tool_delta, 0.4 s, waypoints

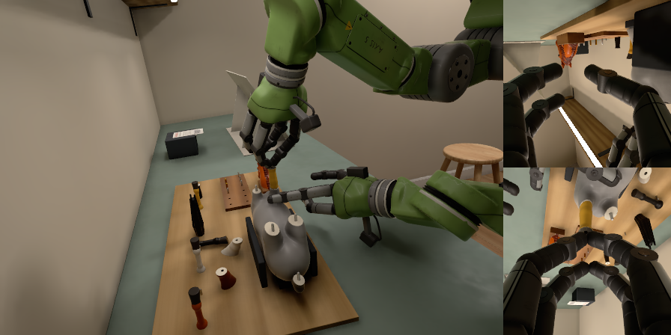R 5 187 506, -25 90 36, -85 -2 -52, 0, tips 18 -6 147, 18 7 147, -18 8 147, -18 -5 147. L 79 280 526, -63 22 74, -77 -7 -64, 21, tips 18 4 145, 18 -33 147, -18 -33 146, -18 107 125. Base. Camera 359, -5 38 92, 99 12 0

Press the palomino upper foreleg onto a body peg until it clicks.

R507499516500500500500t500542465i500447446m500448447r500552445 L512497500501501492501t500500500i500500500m500500500r500500500 B500500500
